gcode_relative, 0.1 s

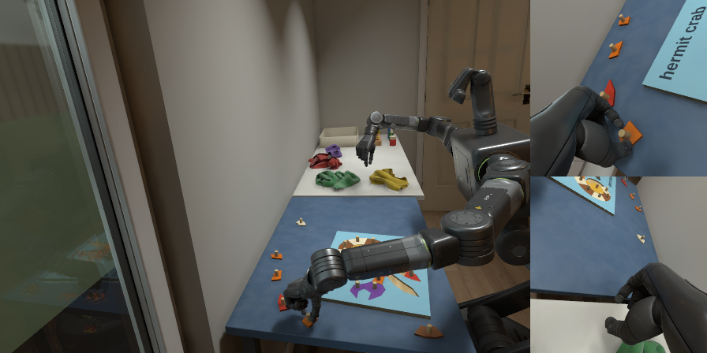R 419 -420 154, 0 0 -100, 46 89 0, 12, tips 15 28 124, 15 66 126, 6 43 74, -10 40 66, -22 40 59. L 589 518 26, 0 0 -100, -76 65 0, 10, tips 15 -29 125, 15 -64 126, 7 -43 74, -10 -40 66, -21 -39 60. Base. Camera 441 1207 639, 29 -91 -30, -96 -27 -11

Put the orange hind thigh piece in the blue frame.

T1 G91 G1 X0.0 Y0.0 Z0.0 A0.0 B0.0 C0.0 S11.7
T2 G91 G1 X0.1 Y-0.1 Z-0.6 A0.0 B0.0 C0.0 S2.3
T2 M100 (thumb) 0.0 -1.3 0.0
T2 M100 (index) 0.5 1.7 0.1
